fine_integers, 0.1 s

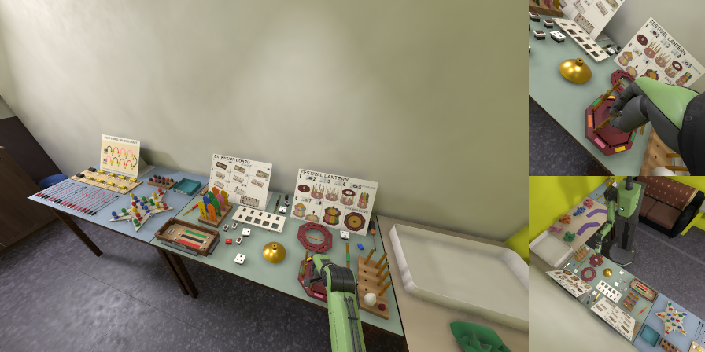R 489 -155 909, 0 0 -100, 100 0 0, 1, tips 15 39 124, 24 56 125, 6 54 125, -10 43 56. Base. Camera 138 9 1609, 81 8 -58, 10 -99 0
48851,-15455,90919,-22178,-22233,45,118,1545,3865,12367,2438,5598,12539,618,5369,12456,-1017,4337,5601,0,0,0

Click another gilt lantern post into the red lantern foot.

48127,-15237,90910,-22169,-22238,38,0,1745,6065,11467,2071,4187,11938,508,4573,12059,-1016,4345,5603,0,0,3
